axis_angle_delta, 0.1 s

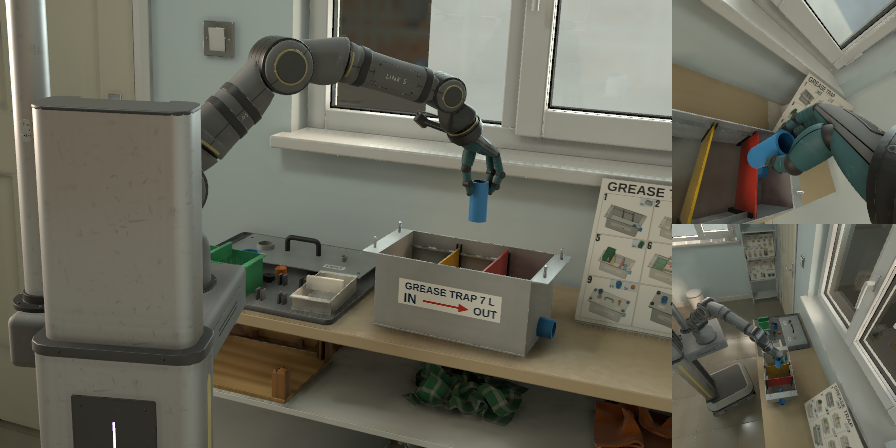R 403 -496 278, 1 0 -100, 59 -81 0, 27, tips 12 18 104, 18 58 105, 3 58 105. Base. Camera -1311 -408 692, 96 10 -28, 11 -99 3

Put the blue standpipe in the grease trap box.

position: -2.4 -5.3 -1.7; rotation: 0.01 -0.01 -1.00 5.3; gripper: 1.3; thumb: 0.1 1.0 -0.2; index: -0.1 -0.7 -0.2; middle: 0.0 -0.3 -0.1
